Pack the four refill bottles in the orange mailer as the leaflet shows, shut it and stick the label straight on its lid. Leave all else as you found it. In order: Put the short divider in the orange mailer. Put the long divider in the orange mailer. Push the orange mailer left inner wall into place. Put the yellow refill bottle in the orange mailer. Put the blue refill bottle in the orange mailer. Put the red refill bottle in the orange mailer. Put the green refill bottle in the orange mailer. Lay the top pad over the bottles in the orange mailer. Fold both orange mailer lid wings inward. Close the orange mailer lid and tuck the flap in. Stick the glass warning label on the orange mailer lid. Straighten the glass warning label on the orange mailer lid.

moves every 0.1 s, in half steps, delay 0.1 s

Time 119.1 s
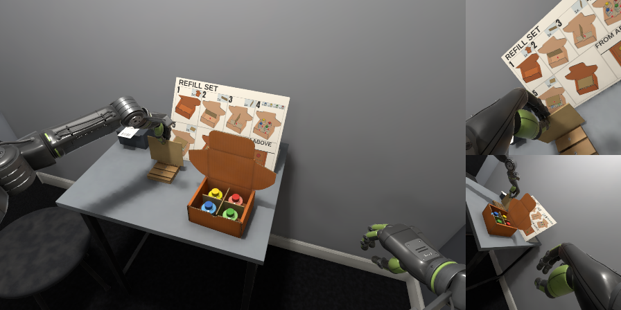C541 R577626323499592539471462588013t515533625i524561625m506561626r490540566l479539560e552549232 L447641436504599510471511405000t515460624i523447625m506447625r490459558l479460553e381600354

L488466408530502488500r500498499l500499499e407494473
L493476398532502488500
L504476394534502488500
L516482393534502488500
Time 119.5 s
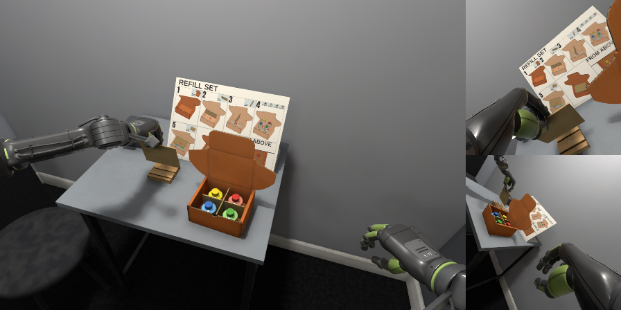C541 R577626322499592539471462588013t515533625i524561625m506561626r490540566l479539560e552549232 L445633417512594533472535411000t515460624i523447625m506447625r490457556l478458551e362599349

L528488397534502486500
L542494401534502486500e517526508
Re498504500 L555500404536502487500e544530518
L566506412536502489500e571542526
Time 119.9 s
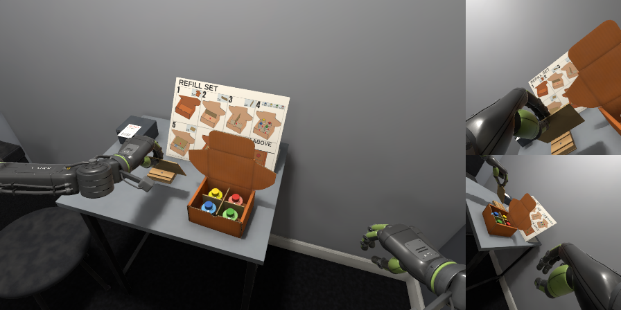C541 R577626323499592539471462588013t515533625i524561625m506561626r490540566l479539560e552550233 L452629396520580556475559423000t515460624i523447625m506447625r490457556l478458550e358604348

L573510423536502487500e589544526
L581518434534502486500e604548522
L588524443534502488500e615552513
L593524454536502489500e617550503
